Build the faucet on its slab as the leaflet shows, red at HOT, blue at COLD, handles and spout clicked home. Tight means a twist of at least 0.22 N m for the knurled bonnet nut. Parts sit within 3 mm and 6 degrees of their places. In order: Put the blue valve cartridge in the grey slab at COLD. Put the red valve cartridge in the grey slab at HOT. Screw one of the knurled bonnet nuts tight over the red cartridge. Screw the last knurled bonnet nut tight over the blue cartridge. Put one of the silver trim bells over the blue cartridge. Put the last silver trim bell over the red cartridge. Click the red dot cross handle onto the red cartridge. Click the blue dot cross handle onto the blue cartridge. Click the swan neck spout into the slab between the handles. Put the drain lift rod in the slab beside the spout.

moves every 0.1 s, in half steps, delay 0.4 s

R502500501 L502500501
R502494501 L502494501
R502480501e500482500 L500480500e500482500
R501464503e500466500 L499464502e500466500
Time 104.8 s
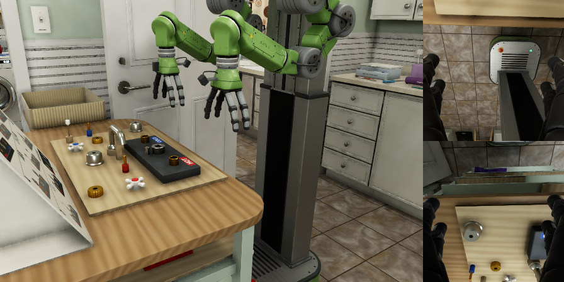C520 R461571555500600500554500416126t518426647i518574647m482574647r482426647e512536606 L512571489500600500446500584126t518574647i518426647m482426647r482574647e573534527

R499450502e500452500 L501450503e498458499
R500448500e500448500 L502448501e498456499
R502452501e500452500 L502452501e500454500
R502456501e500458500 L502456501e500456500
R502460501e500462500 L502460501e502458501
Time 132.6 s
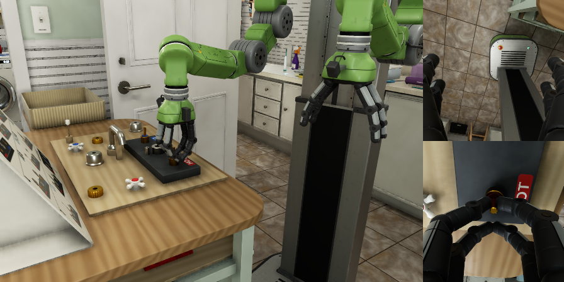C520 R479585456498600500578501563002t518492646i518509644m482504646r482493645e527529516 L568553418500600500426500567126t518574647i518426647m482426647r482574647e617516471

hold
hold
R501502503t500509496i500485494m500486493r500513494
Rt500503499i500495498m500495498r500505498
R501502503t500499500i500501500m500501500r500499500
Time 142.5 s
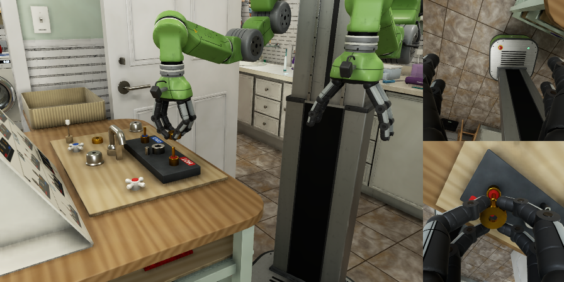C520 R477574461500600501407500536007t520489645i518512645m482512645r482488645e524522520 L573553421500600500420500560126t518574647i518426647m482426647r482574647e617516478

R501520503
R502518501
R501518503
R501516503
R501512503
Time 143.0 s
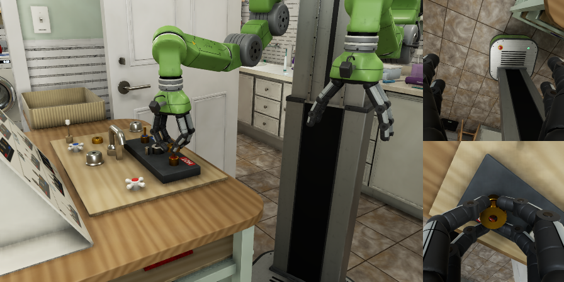C520 R476582460500600501407500536007t520489645i518512645m482512645r482488645e524525520 L573553421500600500420500560126t518574647i518426647m482426647r482574647e617516478

R502510501
R502510501
hold
hold
hold
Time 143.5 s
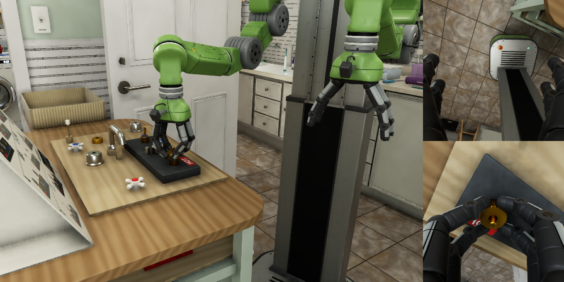C520 R476586460500600500407500536007t520489645i518512645m482512645r482488645e525526520 L573553421500600500420500560126t518574647i518426647m482426647r482574647e617516478

R501508503498518499500
R503508503498542499500
R504506501500576500500
R502506501500602500500
R502500501500612500500
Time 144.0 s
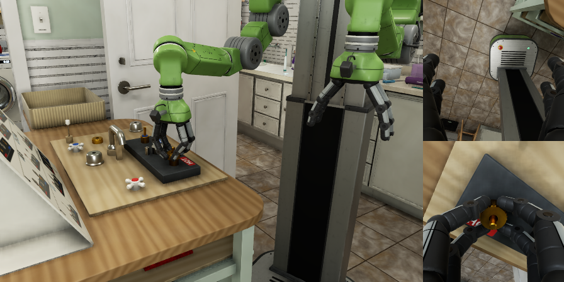C520 R476586460500600500407500536007t520489645i518512645m482511645r482488645e524527520 L573553421500600500420500560126t518574647i518426647m482426647r482574647e617516478

R500498500500616500500
R500498500500616500500
R500498500500616500500
R500498500500616500500
R500498500500616500500
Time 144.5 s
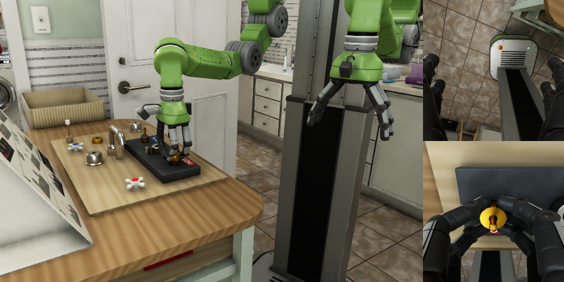C520 R477587460500600500462500592007t520489645i518512645m482511645r482488645e525531520 L573553421500600500420500560126t518574647i518426647m482426647r482574647e617516478

R500498500500616500500
R500498500500616500500
R500498500498616499500
R500498500498614499500
R500498500500614500500
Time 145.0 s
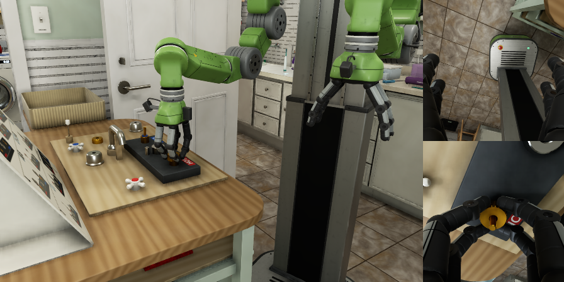C520 R477587460500600500562500579007t520489645i518512645m482511645r482488645e525535520 L573553421500600500420500560126t518574647i518426647m482426647r482574647e617516478

R500498500500616500500
R499498502500616500500
R501498503498616499500
R501500503498616499500
R501500503500616500500
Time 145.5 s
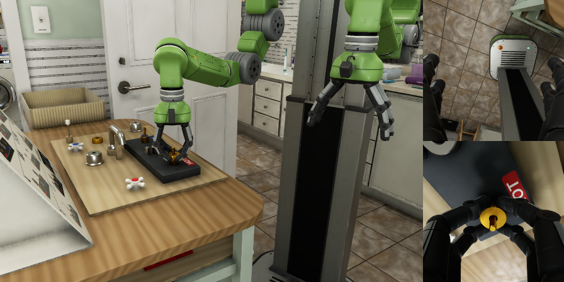C520 R477587460500600500599500485007t520489645i518512645m482511645r482488645e524539519 L573553421500600500420500560126t518574647i518426647m482426647r482574647e617516478

R501498503500616500500
R502498501500616500500
R502500501500614500500
R502498501500614500500
R502498501500616500500
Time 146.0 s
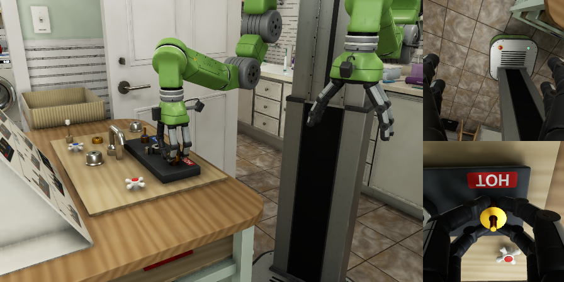C520 R477587460500600500536500407007t520489645i518512645m482511645r482488645e523542519 L573553421500600500420500560126t518574647i518426647m482426647r482574647e617516478

R502500501500616500500
R502500501500614500500
R502498501500608500500
R502498501500570500500
hold
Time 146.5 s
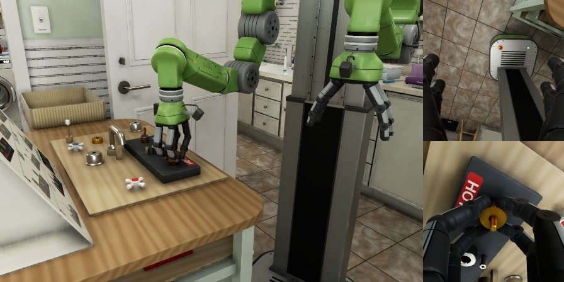C520 R477587460500600500445500416007t520489645i518512645m482511645r482488645e523545518 L573553421500600500420500560126t518574647i518426647m482426647r482574647e617516478

hold
hold
Rt499510495i500484492m500484492r500517492
Rt499502499i500494497m500494497r500507497
R502500501500492500500t499493501i500505501m500506501r500495501
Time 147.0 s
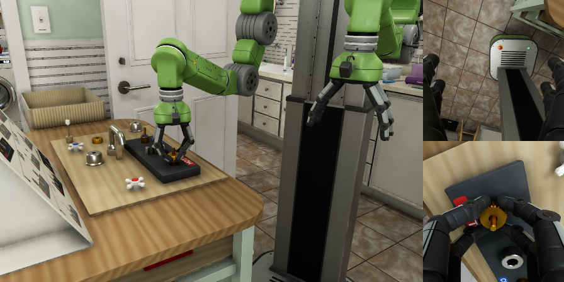C520 R477587460500600500403500474007t520489645i518512645m482511645r482488645e523547518 L573553421500600500420500560126t518574647i518426647m482426647r482574647e617516478

R502500501500478500500t499490501i500509501m500510501r500491501e500492500
R502500501500440500500t499490501i500510501m500511501r500490501
R502500501500402500500t499492501i500509501m500510501r500491501
R502500501499384502500t499498501i500503501m500503501r500497501
R502498501499382502500
R501498503500382500500t500502500i500498500m500498500r500502500
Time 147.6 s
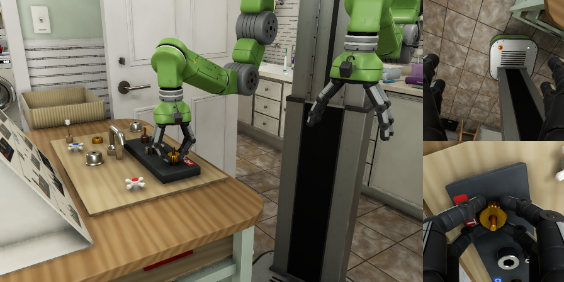C520 R477587460501600500411500455024t519480646i518519646m482519646r482481646e523545518 L573553421500600500420500560126t518574647i518426647m482426647r482574647e617516478

R501498503500382500500
R501498503500380500500i500499500
R501500503500380500500
R502500501500382500500
R502500501500382500500
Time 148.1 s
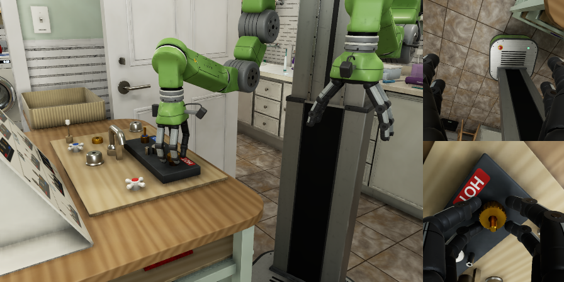C520 R477587460500600500496500400028t518478647i518522647m482522647r482478647e523543518 L573553421500600500420500560126t518574647i518426647m482426647r482574647e618516478

R501498503500382500500
R501498503500382500500
R501498503498382499500
R501498503498380499500
R502498501499382502500
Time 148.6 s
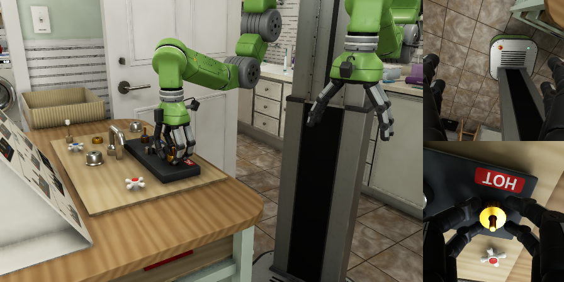C520 R477587460500600500581500441027t518478647i518522647m482522647r482478647e524541519 L573553421500600500420500560126t518574647i518426647m482426647r482574647e617516478

R502500501499382502500
R502500501500382500500
R501498503500382500500
R501498503500382500500
R501498503500382500500
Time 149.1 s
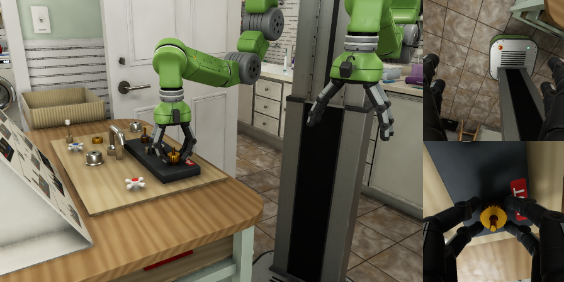C520 R477587460500600500584500554027t518478647i518522647m482522647r482478647e524537519 L573553421500600500420500560126t518574647i518426647m482426647r482574647e617516478

R502498501498380499500
R501500503498382499500
R499500502498382499500
R501498503500382500500
R501498503499380502500
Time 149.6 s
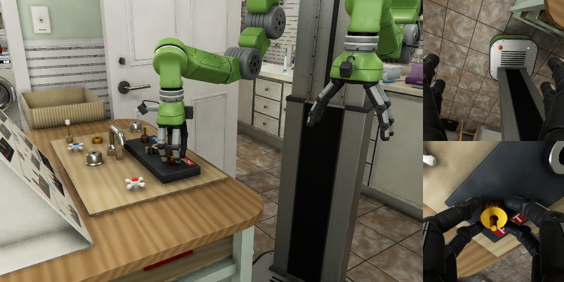C520 R477587460500600500493500600027t518478647i518522647m482522647r482478647e524533520 L573553421500600500420500560126t518574647i518426647m482426647r482574647e617516478

R502498501499388502500
R502500501500430500500
R502498501500474500500
hold
hold
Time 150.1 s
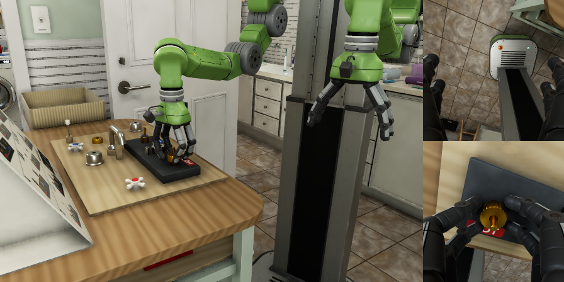C520 R477587460500600500413500550027t518478647i518522647m482522647r482478647e525530520 L573553421500600500420500560126t518574647i518426647m482426647r482574647e617516478

R501500503500506500500t500503500i500497500m500497500r500503500
R501500503500514500500t500505500i500495500m500494500r500505500
R499498502500532500500t500505500i500495500r500505500
R499498502500552500500t500505500i500495500m500494500r500505500
R501500503500580500500t500505500i500495500m500494500r500505500
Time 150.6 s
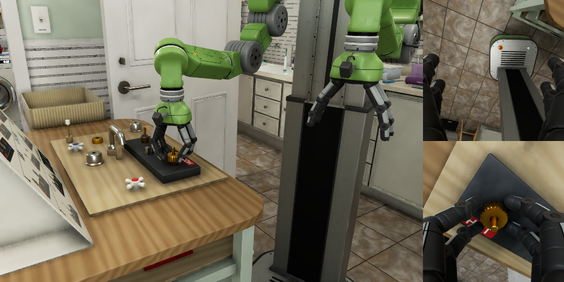C520 R477587460500600500405500531027t518479647i518521647m482522647r482479647e525529520 L573553421500600500420500560126t518574647i518426647m482426647r482574647e617516478

R502500501500602500500t500501499i500498499m500498499r500502499
R502500501500612500500t500507496i500491496m500490495r500509496
R502500501500614500500t500513494i500483492m500481491r500517492
R502498501500614500500t500516493i500479490m500477489r500521490
R502496501500616500500r500519491
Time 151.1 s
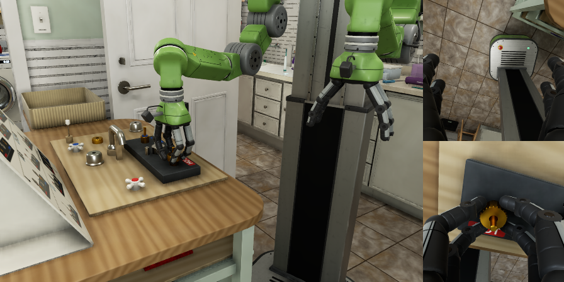C520 R477587460500600500438500579014t518485647i518515647m482516647r482485647e525532520 L573553421500600500420500560126t518574647i518426647m482426647r482574647e617516478

R502496501499616502500r500519491
R502496501499616502500
R502496501500614500500i500481491
R500496500500614500500
R500496500500616500500
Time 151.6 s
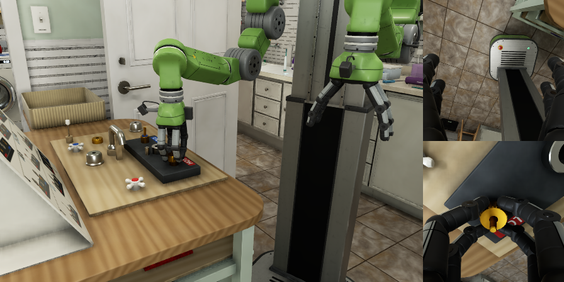C520 R477588460500600500537500593008t519488645i518512645m482512646r482488645e524536520 L573553421500600500420500560126t518574647i518426647m482426647r482574647e617516478

R502496501500616500500
R502496501500616500500
R502496501500614500500
R502496501500614500500
R502496501500616500500
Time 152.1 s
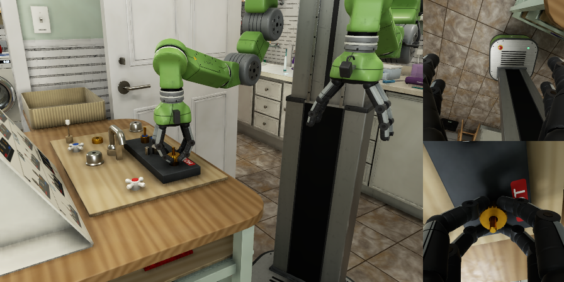C520 R477588460500600500599500514008t519488645i518512645m482512645r482488645e524539519 L573553421500600500420500560126t518574647i518426647m482426647r482574647e618516478

R502496501500616500500
R501496503500616500500
R501496503500614500500
R502496501500616500500
R502496501500616500500
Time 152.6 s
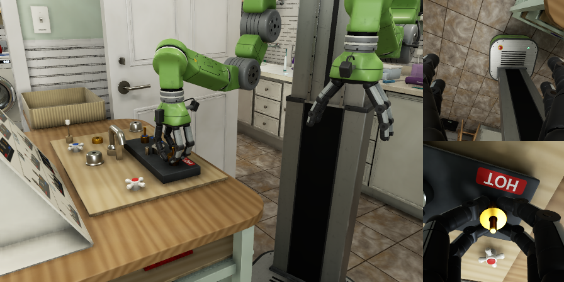C520 R477588460500600500561500421008t519488645i518512645m482512645r482488645e524543519 L573553421500600500420500560126t518574647i518426647m482426647r482574647e618516478

R502496501500614500500
R502496501500614500500
R502496501500616500500
R502496501498616499500
R502496501498608499500
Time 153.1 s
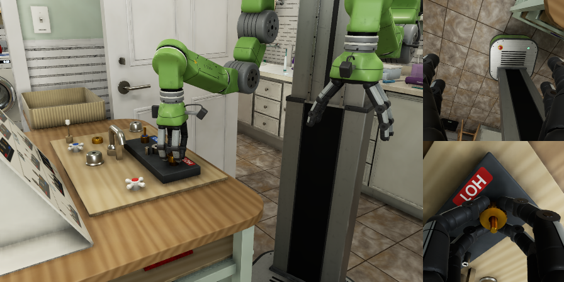C520 R477588460500600500462500407007t519488645i518512645m482512645r482488645e523545518 L573553421500600500420500560126t518574647i518426647m482426647r482574647e618516478

R502496501500568500500
R502496501500526500500
hold
hold
Rt499512494r500518491
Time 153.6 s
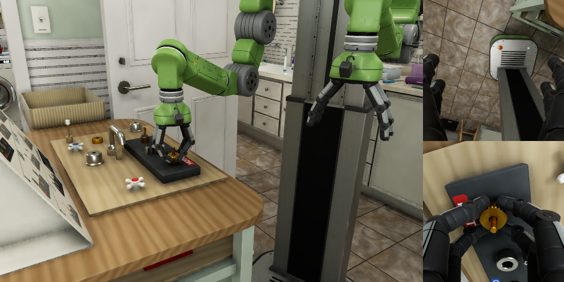C520 R477588460500600500404500471007t519488645i518512645m482512645r482488645e523547518 L573553421500600500420500560126t518574647i518426647m482426647r482574647e618516478

R502496501500498500500t499507496i500488494m500487494r500512494
R502496501500490500500t499497500i500500499m500500499r500500499
R502496501500478500500t499491501i500509501m500509501r500492501
R502496501500440500500t499491501i500510501m500510501r500491501
R504498501500404500500t499492501i500510501m500509501r500491501
R503500503500384500500t500497501i500504501m500504501r500495501
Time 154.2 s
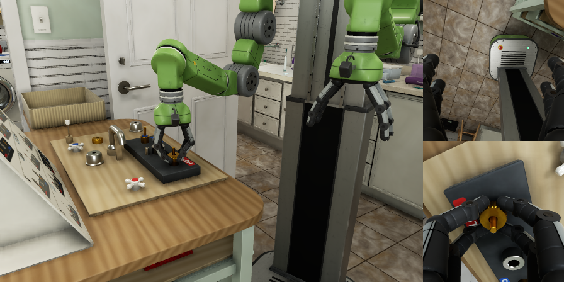C520 R477588460500600500404500473010t519487645i518512645m482513646r482487645e523547518 L573553421500600500420500560126t518574647i518426647m482426647r482574647e618516478

R501500503500380500500m500501500r500499500
R499500502500382500500t500501500i500499500r500501500
R502498501498382499500i500499500m500499500
R501498503498380499500
R501498503499380502500
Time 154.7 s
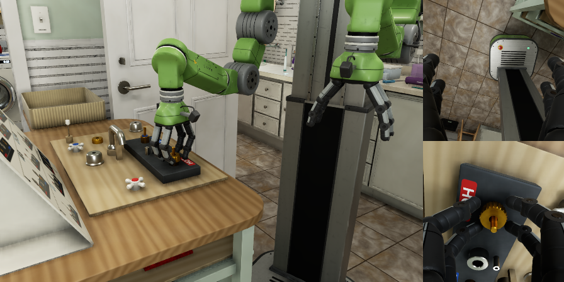C520 R477588460500600500454500411029t518477647i518523647m482522647r482477647e523545518 L573553421500600500420500560126t518574647i518426647m482426647r482574647e618516478

R501500503499380502500
R502498501500382500500
R502498501500382500500
R502498501500380500500
R501500503500380500500
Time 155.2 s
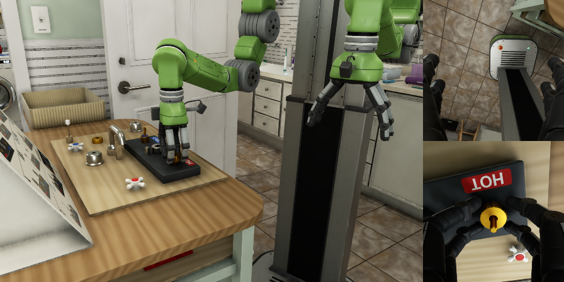C520 R477587460500600500548500412028t518478647i518522647m482522647r482478646e523544519 L573553421500600500420500560126t518574647i518426647m482426647r482574647e618516478

R499500502500380500500
R501498503500382500500
R501498503499382502500
R502498501497380501500
R502498501498380499500
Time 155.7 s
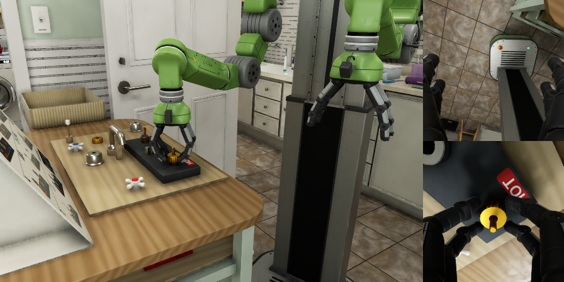C520 R477588460501600500599499513028t518478647i518522647m482522647r482478646e524540519 L573553421500600500420500560126t518574647i518426647m482426647r482574647e617516478

R501498503500382500500
R501500503500382500500
R502500501500380500500
R501498503500380500500
R501498503498380499500
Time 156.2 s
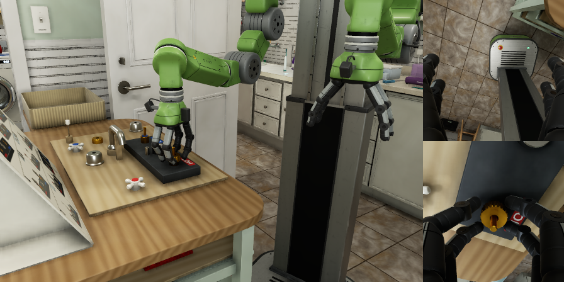C520 R477587460500600500535500594028t518478647i518522647m482522647r482478646e524537519 L573553421500600500420500560126t518574647i518426647m482426647r482574647e617516478

R501498503498382499500
R502498501497382501500
R502500501499388502500
R499500502500428500500
hold
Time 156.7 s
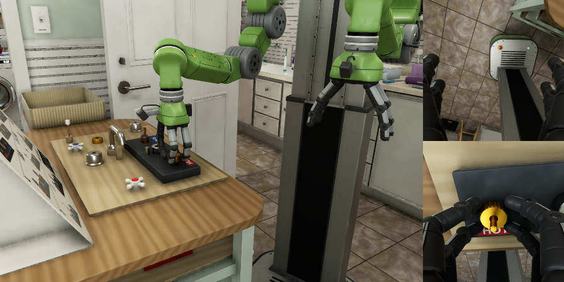C520 R477587460500600500433500574028t518478647i518522647m482522647r482478646e524533520 L573553421500600500420500560126t518574647i518426647m482426647r482574647e617516478

R502498501500496500500
R502498501
R501498503500502500500t500503500i500497500m500497500r500502500
R501498503500508500500t500508500i500492500m500495500r500508500
R502500501500514500500i500495500m500495500r500510500
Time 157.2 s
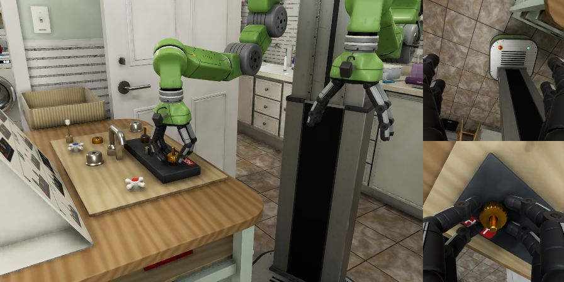C520 R477588460500600500404500529028t518478647i518522647m482522647r482478646e525531520 L573553421500600500420500560126t518574647i518426647m482426647r482574647e617516478

R502500501500530500500i500495500m500495500r500505500
R501498503500552500500t500504500i500495500m500494500r500501500
R499498502500580500500t500504499i500494498m500494498r500505498
R499500502500598500500t500508496i500488495m500488495r500513495
R502500501499582502500t500512494i500483492m500484492r500519492
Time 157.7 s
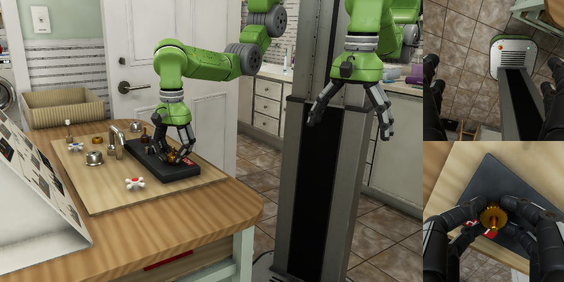C520 R477588460500600500408500540015t518485647i518516647m482517647r482485647e525531520 L573553421500600500420500560126t518574647i518426647m482426647r482574647e617516478

R502498501499556502500t500512494i500482492m500483492r500520491
R502498501500542500500t500509496i500485494m500486494r500517493
R501496503500538500500t499508497i500486494m500487495r500515494
R501496503500538500500
R502498501500544500500
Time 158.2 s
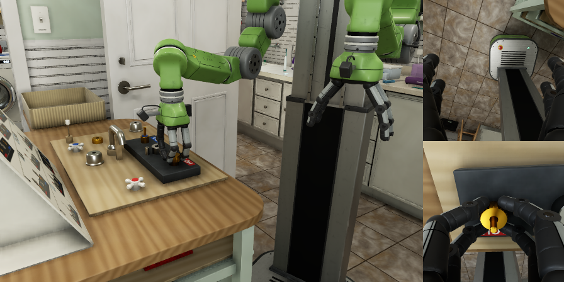C520 R477588460500600500451500587009t519488645i518513646m482514646r482487646e525534520 L573553421500600500420500560126t518574647i518426647m482426647r482574647e617516478

R502498501500570500500
R501498503500596500500
R501498503500612500500i500485493m500486494r500516493
R502498501500616500500t500510495i500483492m500484492r500519491
R502498501502616501500t500512494i500481491m500482491r500521490
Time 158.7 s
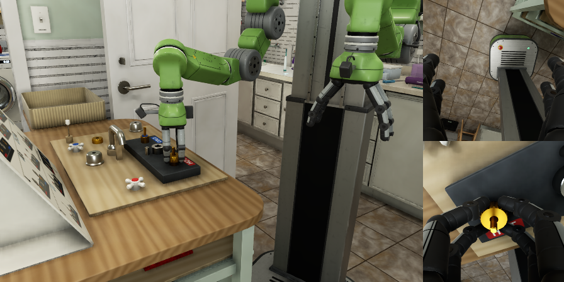C520 R477588460500600500489500599009t519488646i518513646m482514646r482487646e524535520 L573553421500600500420500560126t518574647i518426647m482426647r482574647e617516478

R502498501502616501500t499512494i500480490m500481491r500521489
R502496501500616500500t499513494i500479490m500481491r500522489
R502496501500616500500
R502496501500616500500
R502496501500616500500
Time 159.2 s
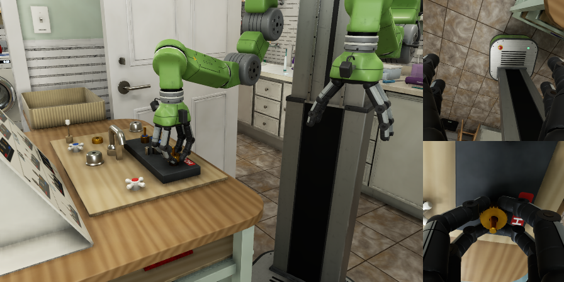C520 R477588460500600500585500553008t519489645i518513646m482513645r482488646e524539519 L573553421500600500420500560126t518574647i518426647m482426647r482574647e618516478

R502496501500616500500
R502496501500616500500
R502496501500616500500
R502496501500616500500
R502496501500616500500
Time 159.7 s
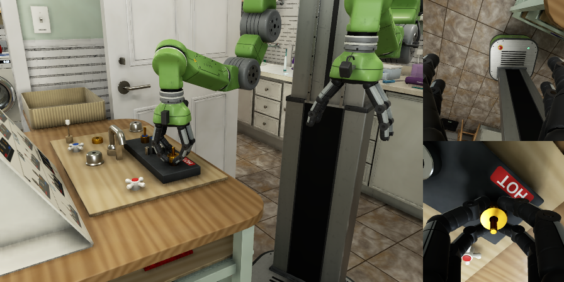C520 R477588460500600500592500462007t519489645i518513645m482512645r482488645e524542519 L573553421500600500420500560126t518574647i518426647m482426647r482574647e618516478

R502496501500616500500
R502496501500616500500
R502496501500616500500
R502496501500616500500
R502496501500616500500
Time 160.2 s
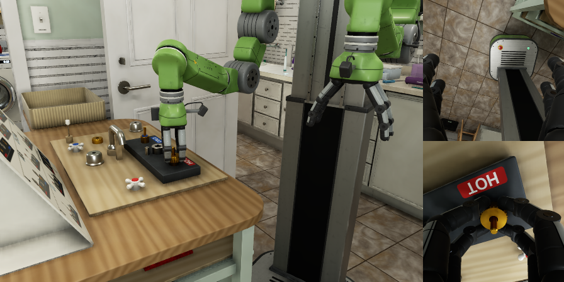C520 R477588460500600500502500400007t519489645i518513645m482512645r482488645e523545518 L573553421500600500420500560126t518574647i518426647m482426647r482574647e618516478

R502496501500616500500i501479490m501481491r501521490
R502496501500608500500i501479490m501481492r501521490
R502496501500570500500
hold
Rt499510495i501482492m501485493r501518492
